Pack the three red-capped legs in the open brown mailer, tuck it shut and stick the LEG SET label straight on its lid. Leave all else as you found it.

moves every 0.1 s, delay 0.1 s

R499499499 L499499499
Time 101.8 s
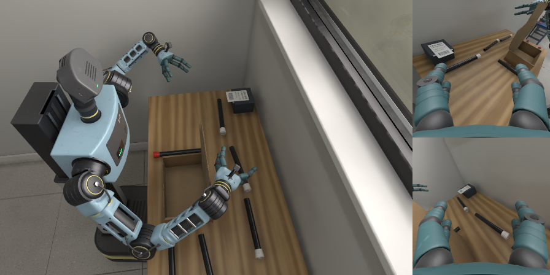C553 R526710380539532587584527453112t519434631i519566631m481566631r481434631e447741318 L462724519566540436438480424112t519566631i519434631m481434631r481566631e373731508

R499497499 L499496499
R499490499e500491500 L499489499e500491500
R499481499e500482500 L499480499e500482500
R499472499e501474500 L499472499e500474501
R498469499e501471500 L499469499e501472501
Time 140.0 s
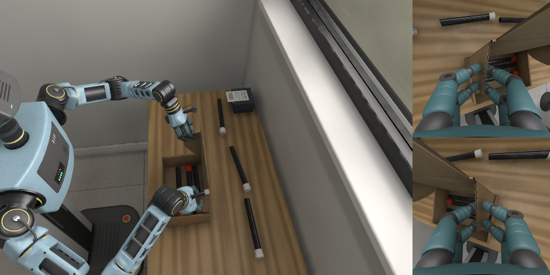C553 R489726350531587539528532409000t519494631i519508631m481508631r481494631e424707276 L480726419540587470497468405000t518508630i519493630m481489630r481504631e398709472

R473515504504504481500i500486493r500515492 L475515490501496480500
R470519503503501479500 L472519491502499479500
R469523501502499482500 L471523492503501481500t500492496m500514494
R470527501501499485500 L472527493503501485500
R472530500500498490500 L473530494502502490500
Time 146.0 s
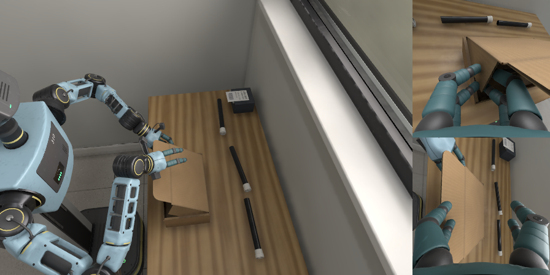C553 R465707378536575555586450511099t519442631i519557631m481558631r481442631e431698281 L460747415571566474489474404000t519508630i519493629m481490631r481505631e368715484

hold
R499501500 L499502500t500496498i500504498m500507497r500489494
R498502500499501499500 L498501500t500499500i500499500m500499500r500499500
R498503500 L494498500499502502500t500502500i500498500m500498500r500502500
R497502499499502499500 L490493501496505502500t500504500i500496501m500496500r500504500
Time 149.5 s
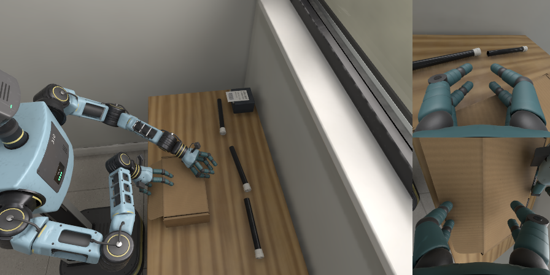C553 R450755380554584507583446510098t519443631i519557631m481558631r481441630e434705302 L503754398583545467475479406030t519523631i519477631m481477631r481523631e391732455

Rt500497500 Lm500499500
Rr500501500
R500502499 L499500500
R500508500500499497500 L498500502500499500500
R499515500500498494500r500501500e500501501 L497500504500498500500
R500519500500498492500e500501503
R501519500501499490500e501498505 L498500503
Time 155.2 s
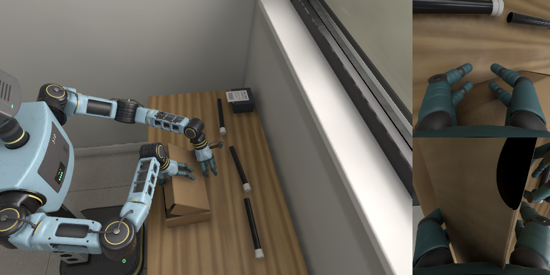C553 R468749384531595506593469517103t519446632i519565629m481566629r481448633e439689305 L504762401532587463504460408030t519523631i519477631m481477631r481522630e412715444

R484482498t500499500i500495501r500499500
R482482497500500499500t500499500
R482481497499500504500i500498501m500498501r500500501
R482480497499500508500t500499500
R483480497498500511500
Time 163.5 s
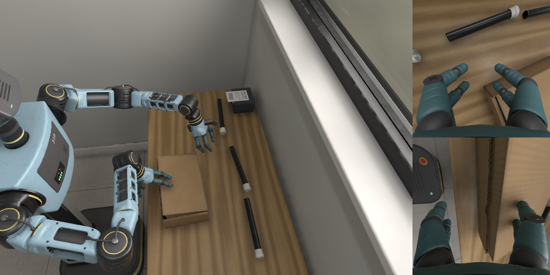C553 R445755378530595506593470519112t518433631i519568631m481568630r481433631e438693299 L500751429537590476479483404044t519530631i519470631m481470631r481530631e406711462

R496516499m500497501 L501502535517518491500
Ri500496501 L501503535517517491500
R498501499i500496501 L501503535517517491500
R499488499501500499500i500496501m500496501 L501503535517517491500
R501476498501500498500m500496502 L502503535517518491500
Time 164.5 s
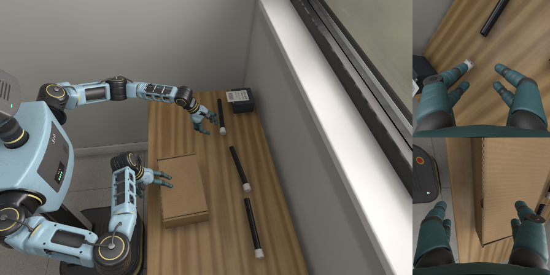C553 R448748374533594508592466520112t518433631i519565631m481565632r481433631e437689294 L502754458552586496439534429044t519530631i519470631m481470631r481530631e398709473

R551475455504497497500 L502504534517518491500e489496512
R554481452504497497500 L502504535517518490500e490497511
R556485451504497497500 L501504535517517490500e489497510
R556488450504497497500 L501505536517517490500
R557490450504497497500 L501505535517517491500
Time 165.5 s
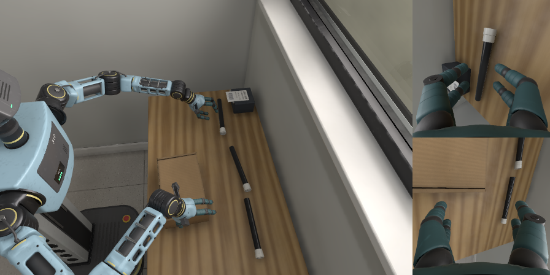C553 R492734339537590522588459523112t518433631i519566631m481565631r481433631e424683266 L503758484570572504430569482044t519530631i519470631m481470631r481530631e389707481

R530492473 L499499501501501499500
R517495484
hold
R502498498500500499500
hold
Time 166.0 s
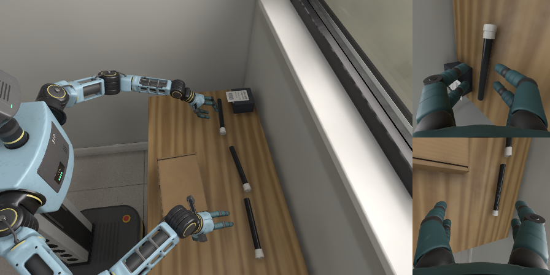C553 R504732329538589525587456524112t518433631i519566631m481565631r481433631e424683266 L504758486571570503431570485044t519530631i519470631m481470631r481530631e388707481

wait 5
R498499500
hold
hold
hold
B500501500
B502508498
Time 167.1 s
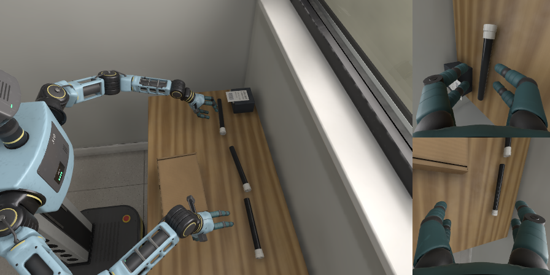C553 R504731329539589525586456524112t518433631i519566631m481565631r481433631e424683266 L504758486571570503431571485044t519530631i519470631m481470631r481530631e388707481

B504522495
L499501502 B506536491
B508547488
B510553487
B510555487
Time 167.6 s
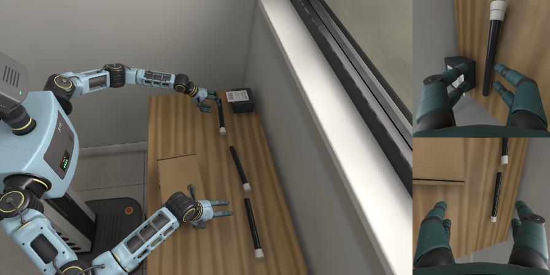C553 R504731342539589524587456521112t518433631i519566631m481565631r481433631e422683278 L508758498571570502430571487044t519530631i519470631m481470631r481530631e392707493

B508550487
B507540489
B505527493
B502512497
hold
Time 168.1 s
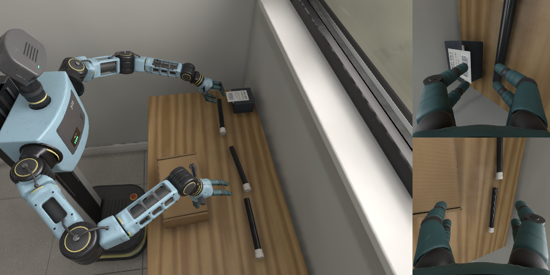C553 R504731358540589522588456518112t518433631i519566631m481565631r481433631e419683299 L514758514571571498430570490044t519530631i519470631m481470631r481530631e399707516

hold
hold
hold
hold
hold
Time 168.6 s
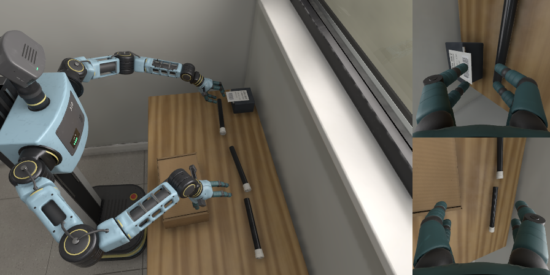C553 R504731357540589523588456518112t518433631i519566631m481565631r481433631e420683299 L514758513571571499430570490044t519530631i519470631m481470631r481530631e398707516

hold
hold
hold
hold
L509501501t500495500i500505500m500505500r500495500
L519502502
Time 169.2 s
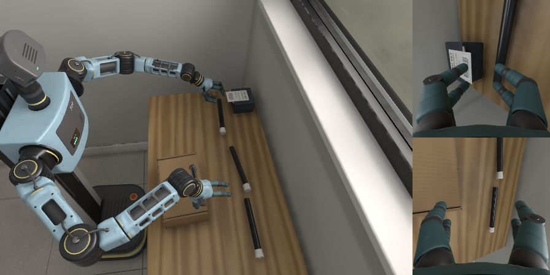C553 R504731357540589522588456518112t518433631i519566631m481565631r481433631e420683299 L514758513571570499430570490044t519530631i519470631m481470631r481530631e398707516

L528502502t500495500i500505500m500506500r500494500
L530502503t500494500i500505500m500506500r500494500
L526501502501500499500t500494500i500505500m500506500r500494500
L520500501t500494500i500505500m500506500r500494500
Lt500494500i500505500m500506500r500494500
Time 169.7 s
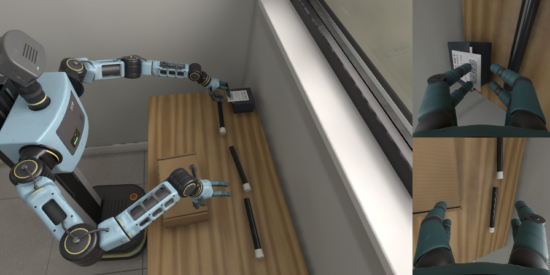C553 R504732357540589522588456518112t518433631i519566631m481565631r481433631e420683299 L523759515571570498430570490028t519522631i519477631m481478631r481522631e409707507

L505499500t500494500i500505500m500506500r500494500
L501498500t500494500i500505500m500506500r500494500
L500498500500500500500t500494500i500505500m500506500r500494500
L500496500t500494500i500505500m500506500r500494500
L500495500t500494500i500505500m500506500r500494500
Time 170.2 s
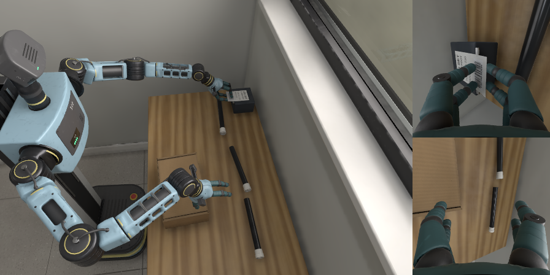C553 R504731357540589522588456518112t518433631i519566631m481565631r481433631e420683299 L527759515571570499430571491012t519512631i519484631m481486631r481514631e413706503

L501493500t500494500i500505500m500506500r500494500
L501492500i500505500m500506500r500494500
L501492500t500499500i500505500m500501500
L500493500t500500499i500505500m500500499
L500495500t500496498i500503499m500506497r500496498
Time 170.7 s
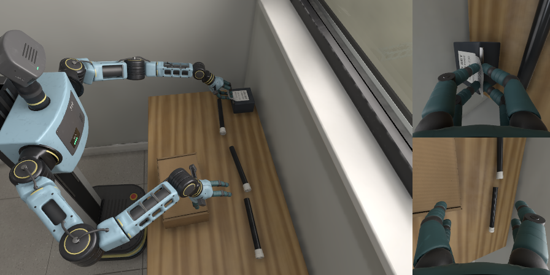C553 R504731357540589523588456518112t518433631i519566631m481565631r481433631e420683299 L528757515571570499430571491000t519506632i519490631m481491632r481506632e414705502

L499495500t500492496i500507496m500514494r500491495
L500491500t500488495i500513493m500519492r500485492
L501485500t500489495i500516492m500519491r500483491
L503477500
L505470500
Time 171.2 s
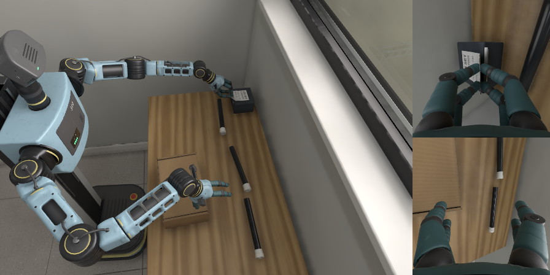C553 R504731357540589522588456518112t518433631i519566631m481565631r481433631e420683299 L529754515571570499430571491000t519504631i519492631m481493631r481505631e414704502

L504463497
L501460492i500515492
L493460479
L483463465
L474466452500499500500e480497525
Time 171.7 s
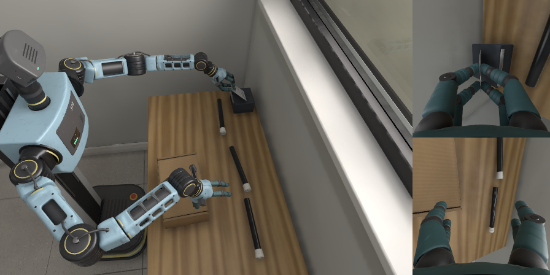C553 R504732357540589523588456518112t518433631i519566631m481565631r481433631e420683299 L530741513571570499430571491000t519504630i519492631m481494631r481505631e414699505

L468470442e481497522
L465474436500499500500e486497516
L465477433e492498509
L465479432
L465481432499499500500
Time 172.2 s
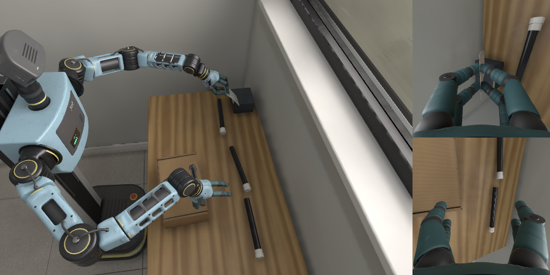C553 R504731357540589523588456518112t518433631i519566631m481565631r481433631e420683299 L519729492571570500430571490000t519504630i519492631m481494631r481505631e407698513

L465484431
L465486431
L466489429
L466491429500499501500
L466494428e521505473
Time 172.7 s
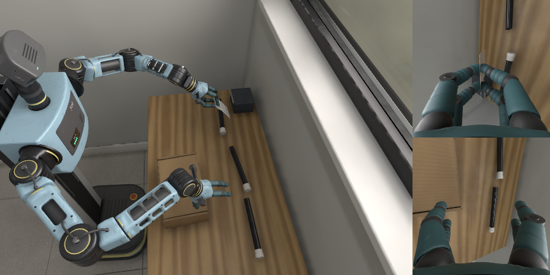C553 R504731357540589522588456518112t518433631i519566631m481565631r481433631e420683299 L506722462571570501431571489000t519504630i519492631m481494631r481505631e410700509

L466496429e523504469
L467499429500499500500e523505465
L467501430e523506460
L467503429
L467505430500499500500
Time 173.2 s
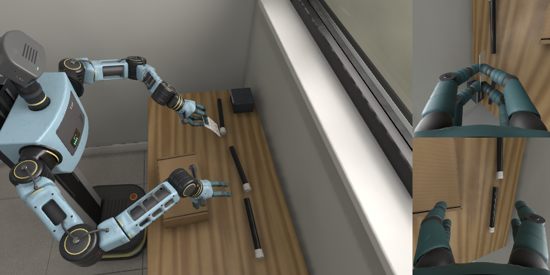C553 R504732357540589522588456518112t518433631i519566631m481565631r481433631e420683299 L495722436571570502430571488000t519504630i519492631m481494631r481505631e417702499

L467507430
L467508431
L467510431499499500500e512504443
L467510432
L467511433
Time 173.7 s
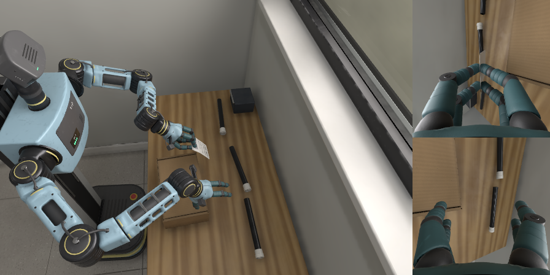C553 R504732357540589523588456518112t518433631i519566631m481565631r481433631e420683299 L482725406571570503431571487000t519504630i519492631m481494631r481505631e425705474

L468511437500499500500
L474509449
L480506464
L488504480
L493502491
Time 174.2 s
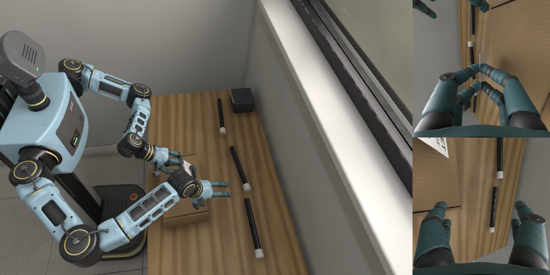C553 R504732357540589523588456518112t518433631i519566631m481565631r481433631e420683299 L472729385571570505431571486000t519504630i519492631m481494631r481505631e425706457

hold
Lt500491496i500516491r500483490
hold
hold
L499507501
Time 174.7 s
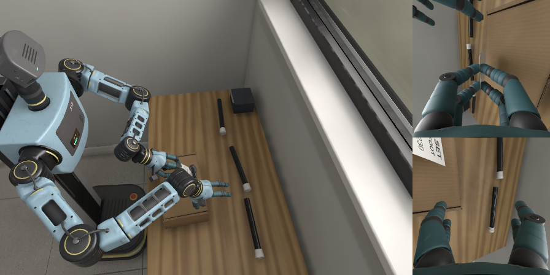C553 R504732357540589523588456518112t518433631i519566631m481565631r481433631e420683299 L471729382571570504431571486000t519504631i519492630m481494631r481505631e425706455

R499499502 L499515501
R498501507499500500500 L497521501499501500500
R497503515498501500500 L493524501
R494506528496502499500 L489524500e496509503
R492509541494503499500 L485523499
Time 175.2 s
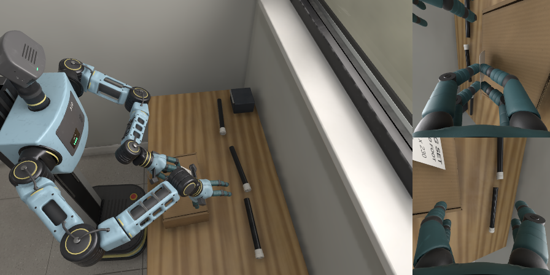C553 R504732358540589522588456518112t518433631i519566631m481565631r481433631e420683300 L470735382571570504431571486000t519504631i519492630m481494631r481505631e424709456

R491512550493504499500 L483523499
R491514554493504499500 L483524498
R491517553493503499500 L485525499
R490519549495502499500 L488526499
R491522540496502499500 L491524499
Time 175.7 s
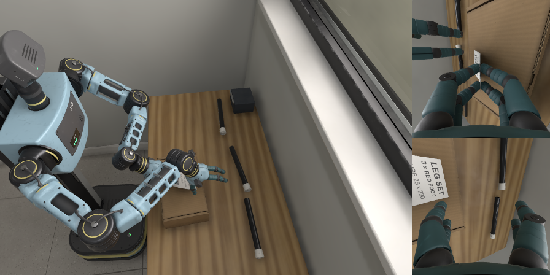C553 R500738378542590511588457518112t518433631i519566631m481565631r481433631e430684313 L464746381571570503431571486000t519504631i519492630m481494631r481505631e421714456

R493524531498501499500 L494520500
R495523520 L496513500
R496521512 L498507500
R497515505
R497510502 L499501501
